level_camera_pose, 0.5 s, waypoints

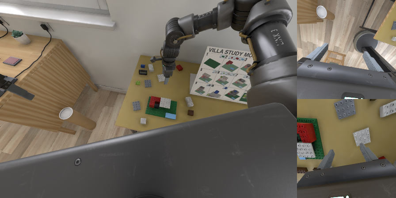R 108 533 438, 0 100 0, -6 0 100, 80. L -466 305 176, 0 100 0, 99 0 -12, 110. Camera 626, 0 89 46, 100 0 0
R527633360500600500494500600080 L383576294500600500599500488110

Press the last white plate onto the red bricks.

R527641376500600501483499599080
